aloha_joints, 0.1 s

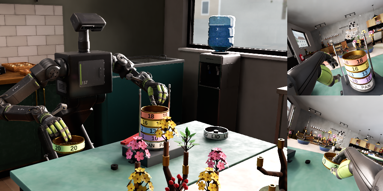R joints -20 55 6 123 -9 -29 84, 487 -362 105, 72 18 -67, 69 -31 65, 4, tips 15 35 124, 23 57 125, 6 51 125, -10 43 56, -22 42 51. L joints 45 31 -45 121 5 -69 69, 562 71 207, 58 -35 -74, -80 -11 -58, 27, tips 15 -26 124, 23 -68 125, 7 -67 125, -10 -40 66, -21 -39 60. Torso joints 310. Base. Camera 1698 -977 587, -75 63 -22, 64 77 1
[0.794, 0.535, -0.792, 2.104, 0.079, -1.204, 1.205, 0.28, 0.015, -0.026, 0.124, 0.023, -0.068, 0.125, 0.007, -0.067, 0.125, -0.010, -0.040, 0.066, -0.021, -0.039, 0.060, -0.342, 0.954, 0.109, 2.152, -0.157, -0.512, 1.463, 0.04, 0.015, 0.035, 0.124, 0.023, 0.057, 0.125, 0.006, 0.051, 0.125, -0.010, 0.043, 0.056, -0.022, 0.042, 0.051, 0.310, 0.000, 0.000, 0.000]

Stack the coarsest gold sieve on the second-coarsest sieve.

[0.695, 0.643, -0.734, 2.096, 0.048, -1.080, 1.227, 0.28, 0.015, -0.025, 0.124, 0.023, -0.068, 0.125, 0.007, -0.068, 0.125, -0.010, -0.040, 0.065, -0.021, -0.039, 0.060, -0.228, 0.984, 0.012, 2.259, -0.106, -0.644, 1.429, 0.00, 0.016, 0.048, 0.120, 0.022, 0.050, 0.123, 0.005, 0.047, 0.122, -0.011, 0.043, 0.056, -0.022, 0.042, 0.051, 0.310, 0.000, 0.000, 0.000]
